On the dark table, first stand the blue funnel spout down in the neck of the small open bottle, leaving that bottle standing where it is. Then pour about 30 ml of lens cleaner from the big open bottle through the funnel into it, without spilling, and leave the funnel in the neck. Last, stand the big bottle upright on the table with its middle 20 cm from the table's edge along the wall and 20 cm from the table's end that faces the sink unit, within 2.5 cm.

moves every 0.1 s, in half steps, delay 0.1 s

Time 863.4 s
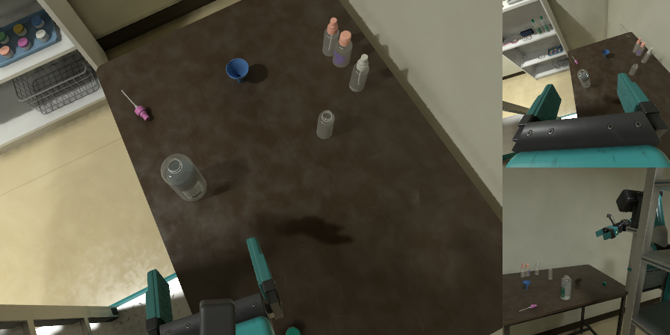C570 R475606261472537588595501530094e456534193

hold
R500504500
R500514500e500516500
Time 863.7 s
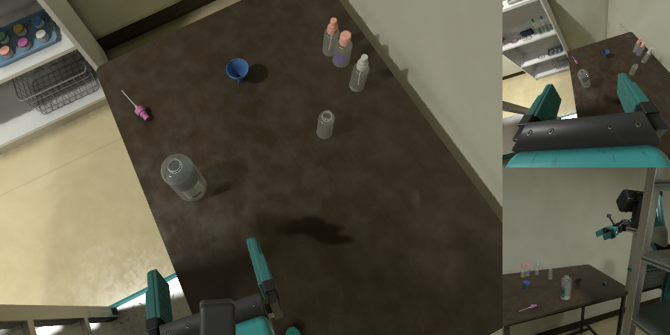C570 R475606261472537588595501530094e456534193

R500530500e497532499
R500542500e500542500
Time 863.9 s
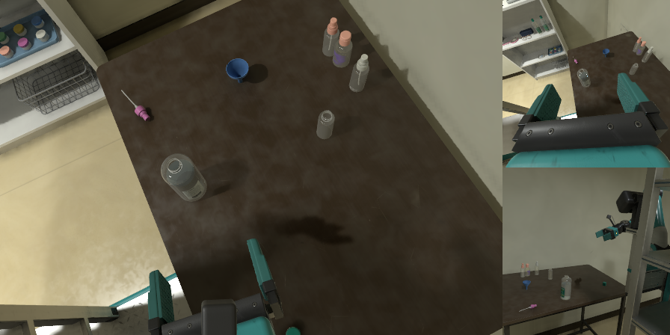C570 R476609261472537588595501530094e457535193

R500552500e507546502
R500550500e507544502
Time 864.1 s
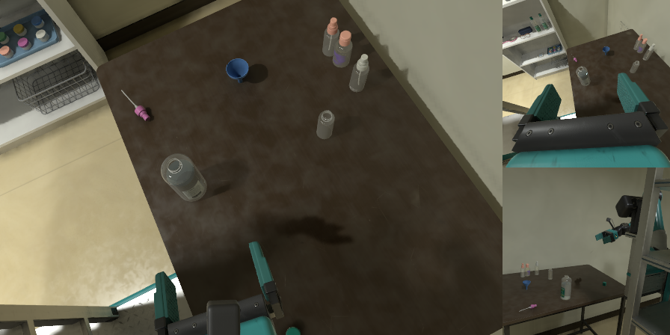C570 R476614261472537588595501530094e457540193

R500542500e500540500
R498542501e500542500
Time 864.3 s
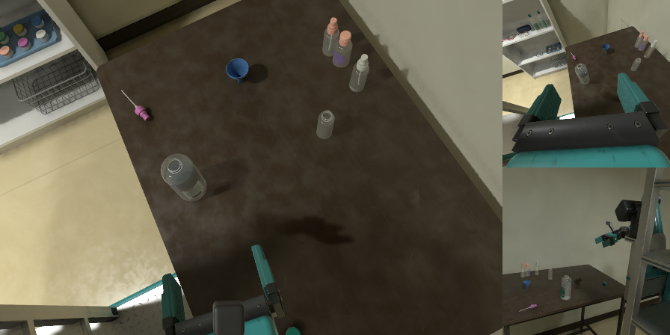C570 R476619261472537588595501530094e458545193

R500542500e498542501
R500540500e498542501
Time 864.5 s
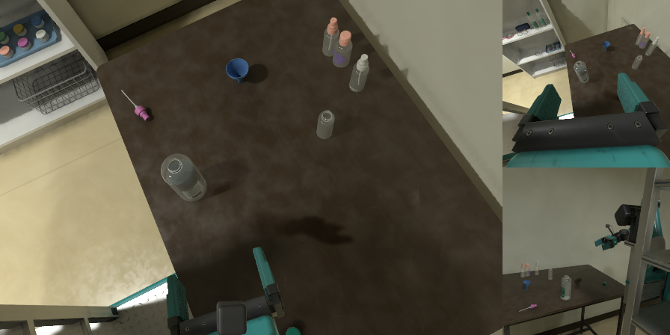C570 R475624261472537588595501530094e458549193

R500542500e500542500
R500540500e500540500
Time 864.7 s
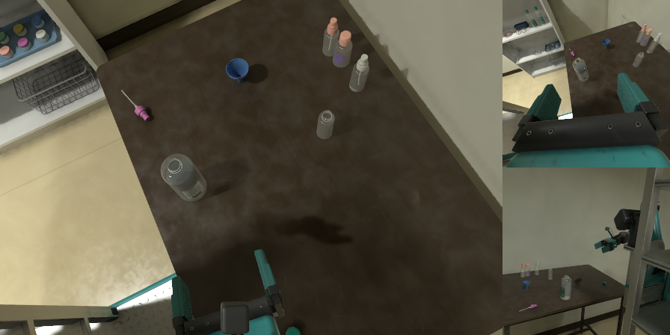C570 R476629261472537588595501530094e458554193

R500538500e497538499
R500530500e491538499
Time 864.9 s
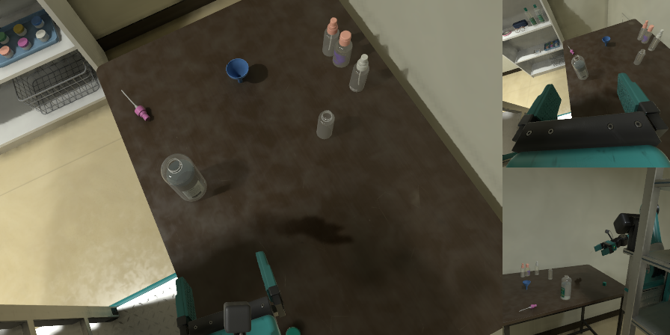C570 R476633261472537588595501530094e458559193

R500518500e489526498
hold
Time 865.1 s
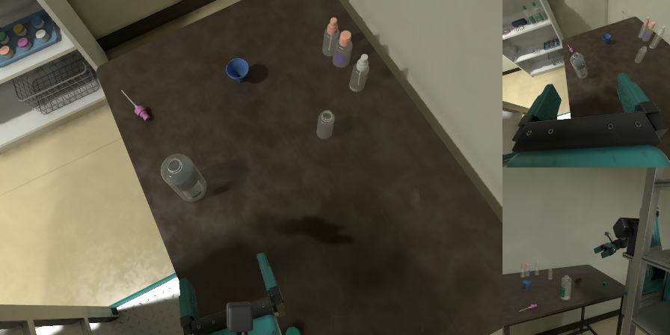C570 R476636261472537588595501530094e457563193

R500500500
hold
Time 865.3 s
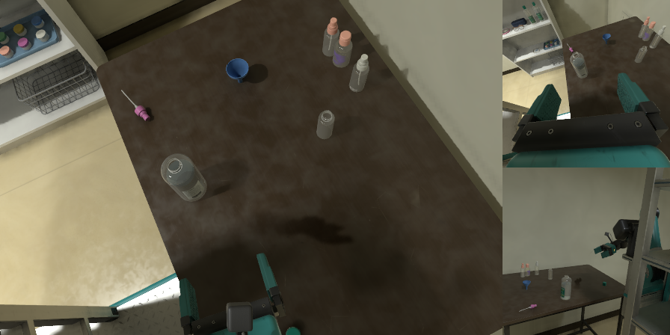C570 R476636261472537588595501530094e456564193

hold
hold
R500508515
